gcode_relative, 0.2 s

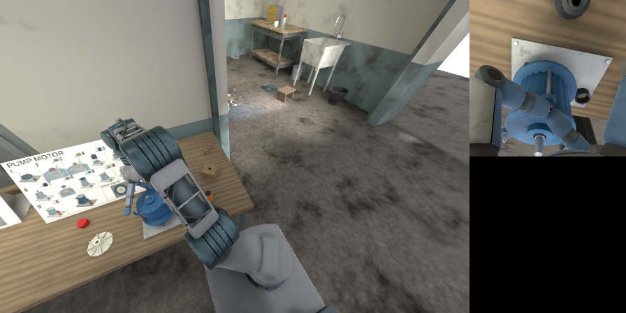R 478 331 135, -22 -1 -98, -53 -84 13, 2, tips 0 -10 127, 126 0 136, 0 11 128, -126 0 136. Base. Camera 12 132 734, 62 -27 -74, -39 -92 0

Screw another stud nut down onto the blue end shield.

G91 G1 X0.0 Y0.0 Z0.0 A0.0 B0.0 C0.0 S6.8
M100 (thumb) 0.0 -4.1 0.9
M100 (middle) 0.0 4.5 1.4
